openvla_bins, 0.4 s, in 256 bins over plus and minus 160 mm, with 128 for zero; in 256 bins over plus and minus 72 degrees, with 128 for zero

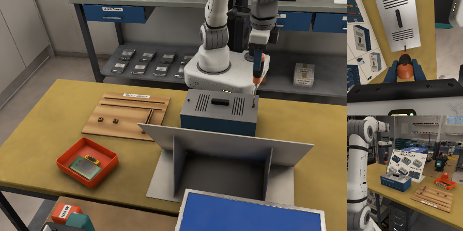R 252 -157 986, 7 74 66, 36 -64 68, 31. Camera 1712, -7 -74 -67

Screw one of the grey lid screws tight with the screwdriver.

128 124 124 128 130 130 0
